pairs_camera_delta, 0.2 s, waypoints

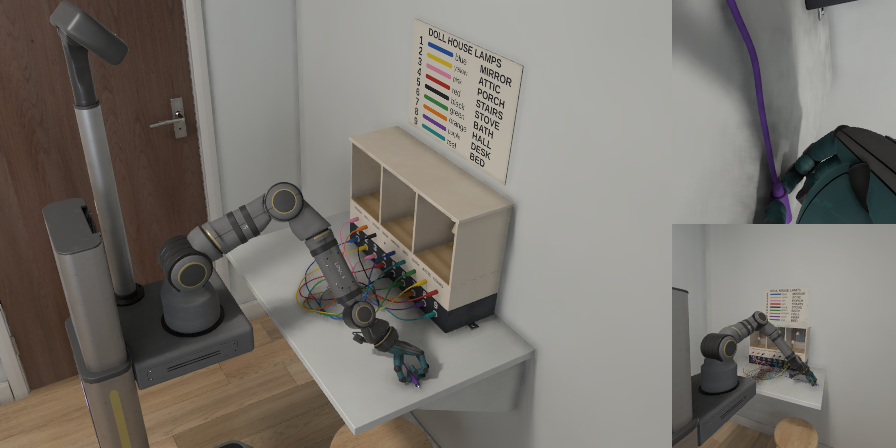R 188 375 1621, 21 98 -3, 94 -19 29, 3, tips 15 28 90, 15 49 92, 6 36 62. Base. Camera 1189, 0 -84 -54

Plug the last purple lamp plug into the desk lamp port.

position x=-1 y=+2 z=+0 rotation rx=-0.1 ry=-0.1 rz=+0.2 grip=-2 thumb thumb_x=+2 thumb_y=+15 thumb_z=-8 index index_x=+3 index_y=-14 index_z=-9 middle middle_x=+0 middle_y=+0 middle_z=-2 | base forward=+0 left=+0 turn_left=+0.0
